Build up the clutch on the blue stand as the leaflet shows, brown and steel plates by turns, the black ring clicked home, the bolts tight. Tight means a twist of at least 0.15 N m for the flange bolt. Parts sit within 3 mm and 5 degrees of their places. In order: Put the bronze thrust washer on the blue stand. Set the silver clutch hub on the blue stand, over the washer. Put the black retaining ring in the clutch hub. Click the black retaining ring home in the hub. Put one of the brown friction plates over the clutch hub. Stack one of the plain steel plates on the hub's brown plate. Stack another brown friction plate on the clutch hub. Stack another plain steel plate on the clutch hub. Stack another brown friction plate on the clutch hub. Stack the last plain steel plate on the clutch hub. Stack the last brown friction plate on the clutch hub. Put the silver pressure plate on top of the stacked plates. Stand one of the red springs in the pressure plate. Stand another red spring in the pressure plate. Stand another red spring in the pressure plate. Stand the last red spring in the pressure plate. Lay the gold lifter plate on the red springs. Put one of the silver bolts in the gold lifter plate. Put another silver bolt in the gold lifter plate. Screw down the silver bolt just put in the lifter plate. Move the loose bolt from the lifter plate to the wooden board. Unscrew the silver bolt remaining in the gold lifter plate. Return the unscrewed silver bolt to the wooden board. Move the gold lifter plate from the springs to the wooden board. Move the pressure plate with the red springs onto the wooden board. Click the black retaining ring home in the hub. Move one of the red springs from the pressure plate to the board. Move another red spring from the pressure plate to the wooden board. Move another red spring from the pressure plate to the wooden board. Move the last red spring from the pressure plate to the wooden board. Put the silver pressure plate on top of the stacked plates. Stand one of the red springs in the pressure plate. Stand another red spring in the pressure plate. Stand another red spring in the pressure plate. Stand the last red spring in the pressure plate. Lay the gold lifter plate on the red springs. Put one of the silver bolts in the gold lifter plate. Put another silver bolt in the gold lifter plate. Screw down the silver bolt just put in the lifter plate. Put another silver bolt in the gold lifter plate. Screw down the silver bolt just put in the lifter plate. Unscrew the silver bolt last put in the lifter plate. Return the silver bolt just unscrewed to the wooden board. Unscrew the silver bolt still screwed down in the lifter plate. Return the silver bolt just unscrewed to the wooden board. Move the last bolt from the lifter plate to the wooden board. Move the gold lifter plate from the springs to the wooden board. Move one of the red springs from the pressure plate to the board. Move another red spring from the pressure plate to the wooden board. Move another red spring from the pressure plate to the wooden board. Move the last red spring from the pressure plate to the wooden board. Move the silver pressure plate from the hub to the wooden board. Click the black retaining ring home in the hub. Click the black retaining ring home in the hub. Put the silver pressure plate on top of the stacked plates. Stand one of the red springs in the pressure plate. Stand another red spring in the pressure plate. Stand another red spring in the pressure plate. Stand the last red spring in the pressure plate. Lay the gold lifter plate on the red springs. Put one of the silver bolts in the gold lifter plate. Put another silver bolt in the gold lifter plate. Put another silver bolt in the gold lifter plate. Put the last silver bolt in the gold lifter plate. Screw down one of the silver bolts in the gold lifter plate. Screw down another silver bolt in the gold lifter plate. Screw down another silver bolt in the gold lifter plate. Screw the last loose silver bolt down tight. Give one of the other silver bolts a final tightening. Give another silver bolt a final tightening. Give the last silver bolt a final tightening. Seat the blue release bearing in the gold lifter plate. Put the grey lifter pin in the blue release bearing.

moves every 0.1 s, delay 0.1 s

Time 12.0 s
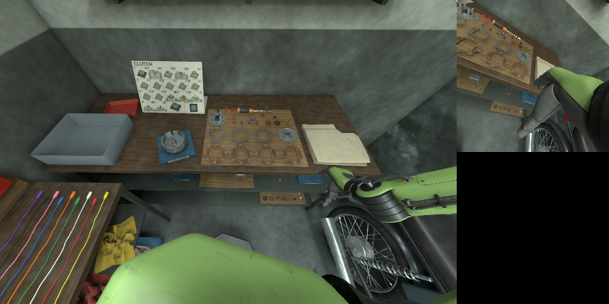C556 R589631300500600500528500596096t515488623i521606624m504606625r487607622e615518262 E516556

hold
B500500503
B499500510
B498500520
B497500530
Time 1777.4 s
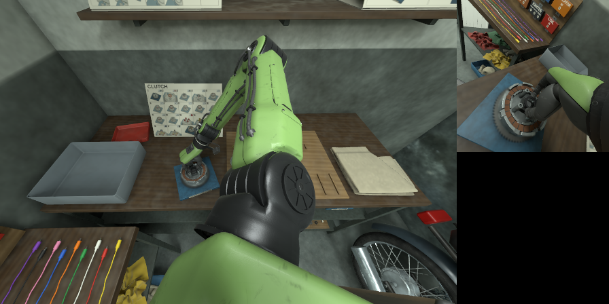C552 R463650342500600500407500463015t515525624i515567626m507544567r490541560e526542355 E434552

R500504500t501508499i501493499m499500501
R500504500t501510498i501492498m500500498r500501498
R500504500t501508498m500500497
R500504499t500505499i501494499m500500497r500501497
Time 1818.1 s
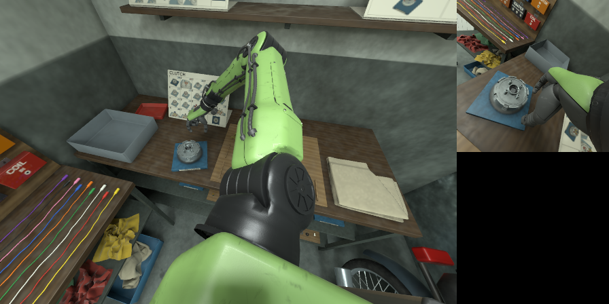C552 R467638391500600495400501507036t515510625i515580625m507543574r490541566e525541355 E434552

R542522523498519498500t500509500i500489500
R543521521498518498500t500509500i500495500
R544520519498518498500t500501500
R545519518498519497500t500504499i500494499
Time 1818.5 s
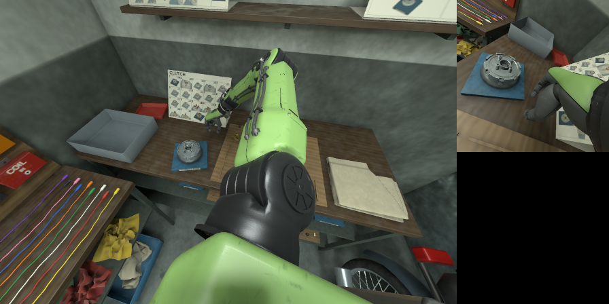C552 R486647401501600491406504534019t515522625i515569626m507543574r490541566e535549354 E434552

R545517516498519497500t500503500i500498500
R545516514499518498500t500504499i500497499
R545515513499518498500t500508499i501495499m500500498r500500498
R545514510499519497500t500501500i500499500m499500501r500500501
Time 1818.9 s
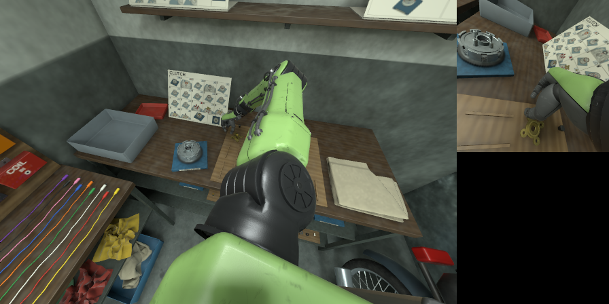C552 R506655408501599488419507559014t516526624i516566625m507543574r490541566e543555352 E434552

R545514508499519497500t500504499i500496499m499500500r500499500
R541514504499517498500t499498501i499504501m500500502r500500501
R535513502499515498500
R526511500500512498500
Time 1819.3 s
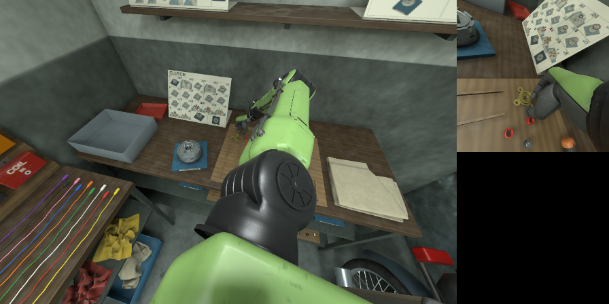C552 R524661410500599486438511578011t515528624i515565625m506543574r490540566e549559349 E434552

R518508499500509498500t500499500
R510505498500506499500
R506503499500503499500
hold
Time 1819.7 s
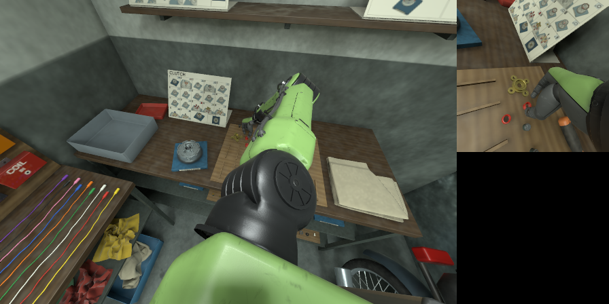C552 R531664410500599486449512585014t515527624i515567625m507543575r490541566e552561347 E434552

hold
R499500500500500500500
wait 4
R500502500501504499500
R500505500502508499500
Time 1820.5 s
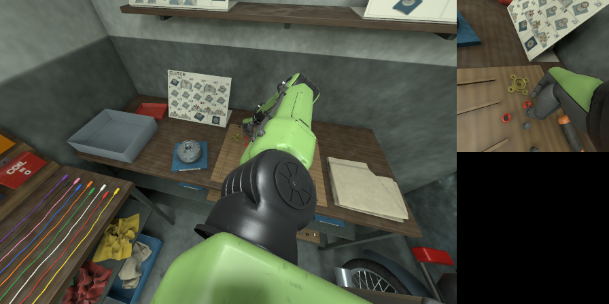C552 R532664410501599486449512585014t515526624i515567625m507543575r490541566e552561347 E434552

R500507499503512499500
R500507499504515499500
R500507499505515499500
R500506499506513499500
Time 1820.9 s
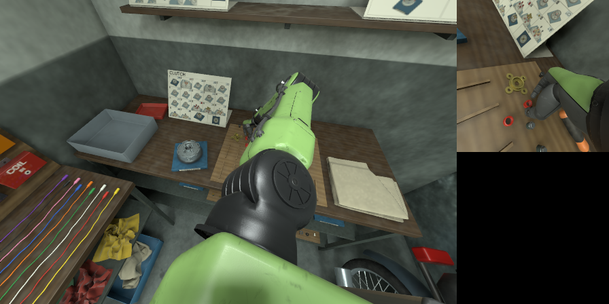C552 R532667410500599490464510593014t515526624i515567625m507543575r490541566e551560348 E434552

R500504498505509499500
R499502499504506500500
R499501499503504500500
R500501499502503500500
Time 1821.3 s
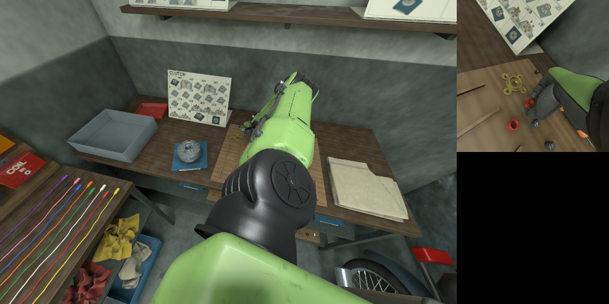C552 R532669410500600497479503598014t515526624i515567625m507543575r490541566e551560348 E434552

R500500499501501500500
R500500500
hold
hold
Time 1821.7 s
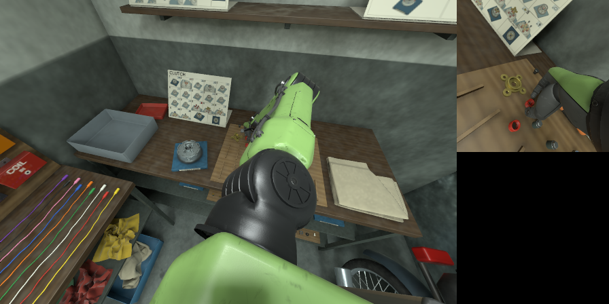C552 R532669410500600499481501598014t515526624i515567625m507543575r490541566e552561348 E434552

Rt500505500i500496500
Ri500495500
Rt500505500i500495500
Rt500505500i500494500
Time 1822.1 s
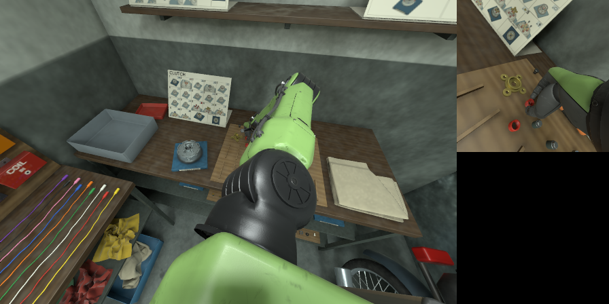C552 R532669410500600499481501598008t515530624i515564626m507543575r490541566e552561347 E434552

Rt500504500i501494500
Rt500501500i500498500
Rt501504498i501495498m500500499r500500499
Rt501506498i501494498m500500497r500500497
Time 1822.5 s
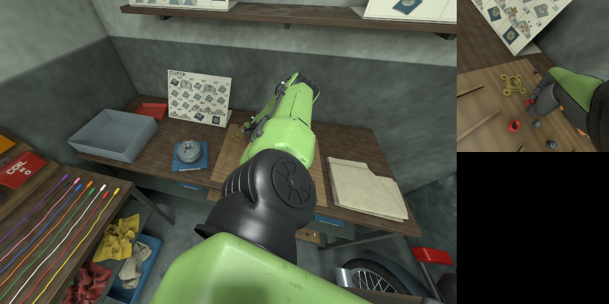C552 R532669410500600499481501598005t515532625i515561626m507543575r490541566e552561348 E434552

Rt501508498i501493498
Rm500500497r500500497
Rm500500497r500500497
Rm500500497
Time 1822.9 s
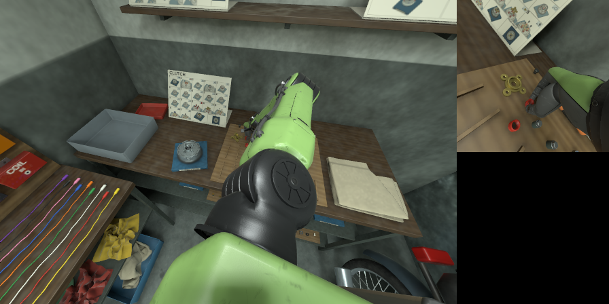C552 R532669410500600499481501598004t515533624i516560626m507543571r490541562e552561347 E434552

hold
R500499500m500500497r500501498
R500495500e501495500
R500487500e501488499
R500480499e501481499
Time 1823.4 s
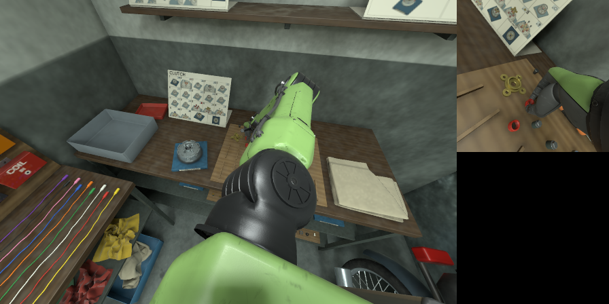C552 R532669410500600499481501598004t515533624i516560626m507544567r490541559e552561347 E434552

R500480499e501481499
R500486499e501487500
hold
hold
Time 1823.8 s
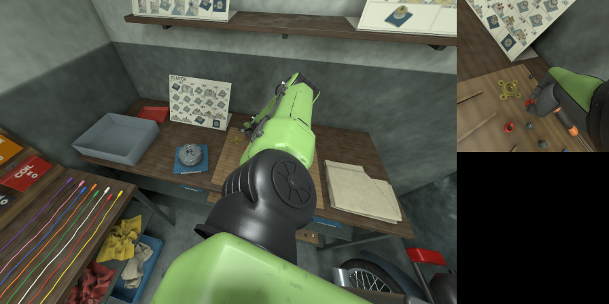C552 R532669410500600499481501598004t515533624i516560626m507543567r490542559e552561348 E434552

hold
hold
hold
B502500502
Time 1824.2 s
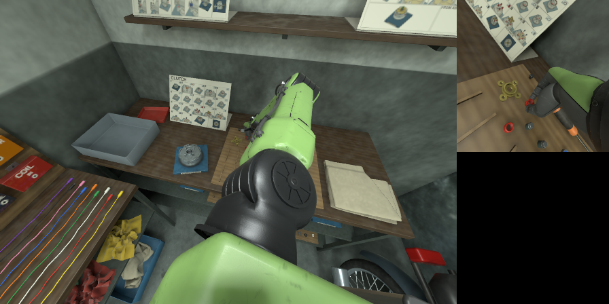C552 R532669410500600499481501598004t515533624i516560626m507543567r490542559e552561347 E434552

B512500512
B527501528
R494500501 B541501541
B547502546
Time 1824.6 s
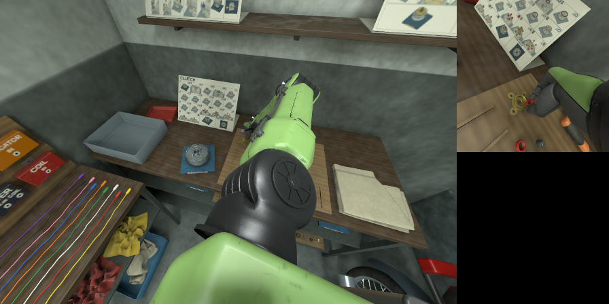C552 R530669410499600500481500598004t515533624i516560626m507543567r490542559e554561347 E434552

B545502545
B534501534
B518500516
R508498497
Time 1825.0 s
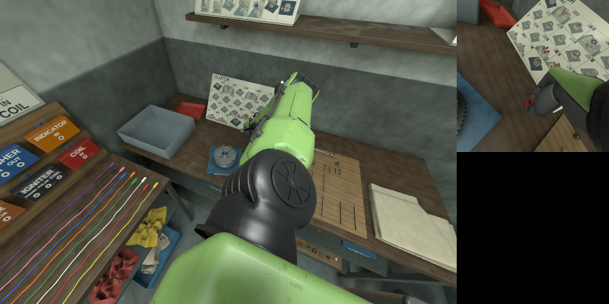C552 R533669409501600499481501598004t515533624i516560626m507543567r490542559e556560346 E434552

hold
hold
hold
hold
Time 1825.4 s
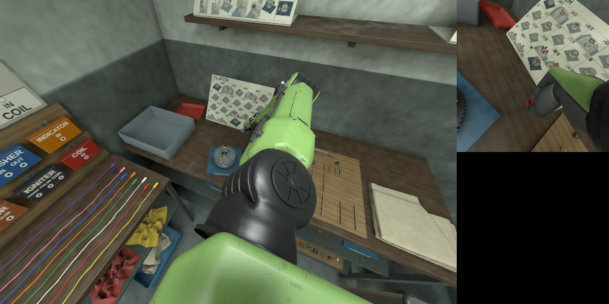C552 R531669410500600499481501598004t515533624i516560626m507543567r490542559e551561348 E434552

hold
hold
hold
hold
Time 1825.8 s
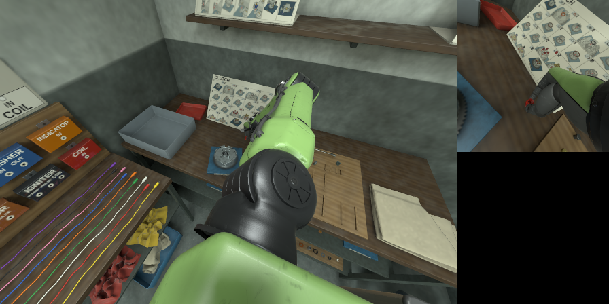C552 R532669410500600499481501598004t515533624i516560626m507543567r490542559e551561348 E434552

R495500500500496500500
R491499499500491500500
R489499498499487500500
R486498497499484500500
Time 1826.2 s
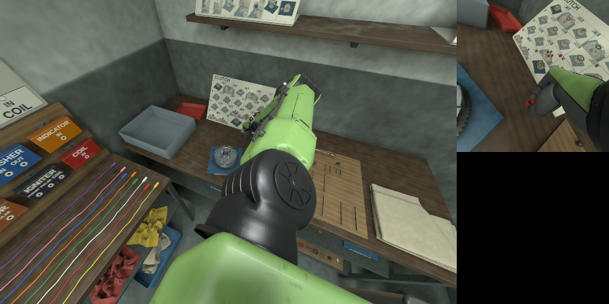C552 R529669409500600499472501596004t515533624i516560626m507543567r490542559e553561347 E434552

R484498496499483500500
R484497496500482500500
R485496496500482500500
R485496495500482500500
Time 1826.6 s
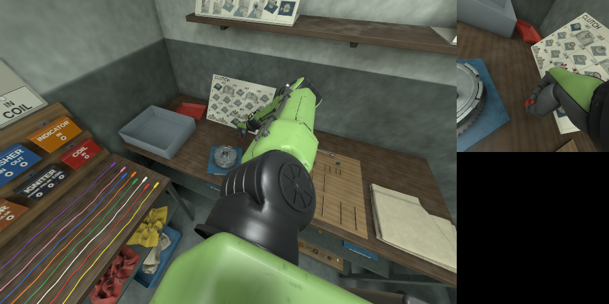C552 R523668408501600498448502586004t515533624i516560626m507543567r490542559e554563346 E434552

R486495493500482501500
R486495493499482501500
R486494493500482500500
R486493492500482500500
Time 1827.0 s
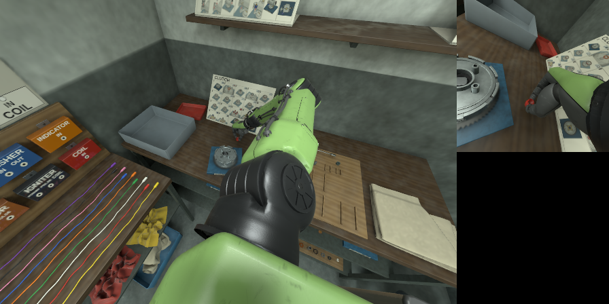C552 R517666405501600498427502569004t515533624i516560626m507543567r490542559e554564346 E434552

R486492491500482501500
R487492491500482501500
R488492490500482500500
R488492490500482500500
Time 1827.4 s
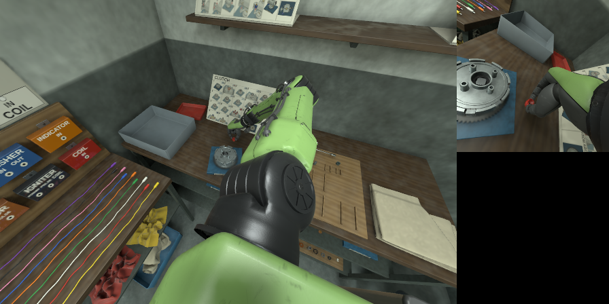C552 R511663402501600499411501546004t515533624i516560626m507543567r490542559e552562347 E434552

R488491490500482501500
R488490489499482501500
R489490489499482500500
R489491488500482500500
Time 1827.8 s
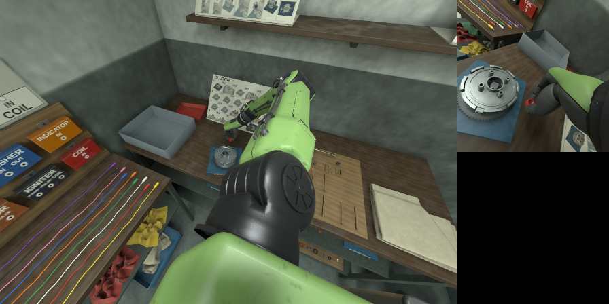C552 R506659397501600499402501520004t515533624i515560626m507543567r490542559e549560349 E434552

R488491488500482501500
R489491488500482501500
R490491487500482500500
R490492486499482500500
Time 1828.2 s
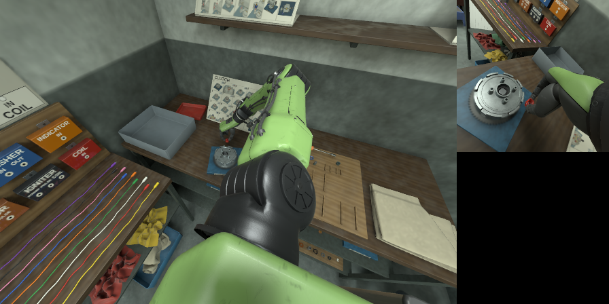C552 R501655392500600500400500493004t515533624i515560626m507543567r490542559e545557351 E434552

R489493485500482500500
R490494485500482500500
R492496485500483500500
R493498486500485500500
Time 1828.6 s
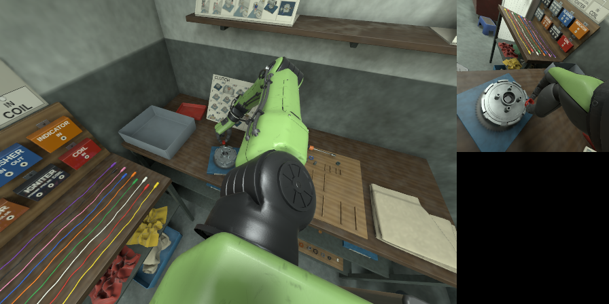C552 R497653386501600500406500467004t515533624i515560626m507543567r490542559e540553353 E434552

R495500489500489500500
R496500492500493500500
R498500495500495500500
R499500497500497500500
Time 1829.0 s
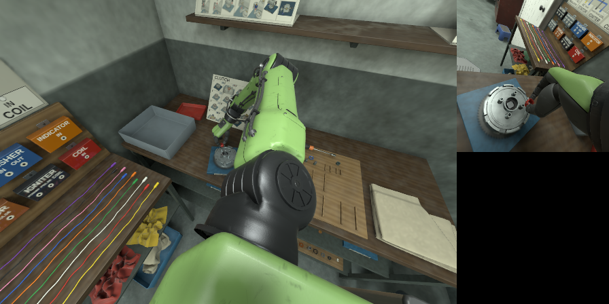C552 R494653382500600500412501453004t515533624i515560626m507543567r490542559e536551354 E434552

hold
hold
hold
R500502500
R500507500e500507500
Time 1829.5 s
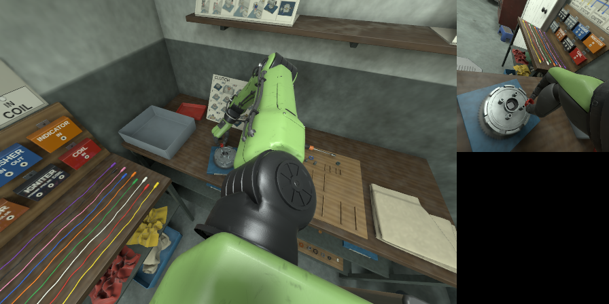C552 R494653381501600500413501451004t515533624i515560626m507543567r490542559e535551354 E434552

R499511500e500511500
R499509500e500509500
hold
hold
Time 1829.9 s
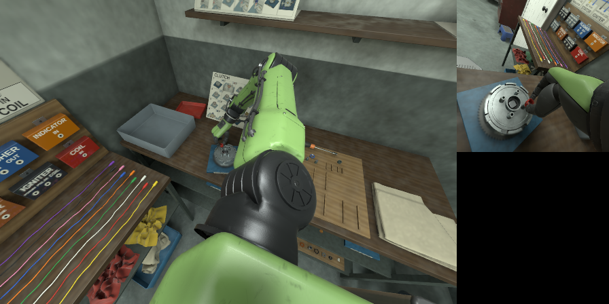C552 R494653381500600500413500451004t515533624i515560626m507543567r490542559e535551354 E434552

hold
hold
hold
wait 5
R501501499
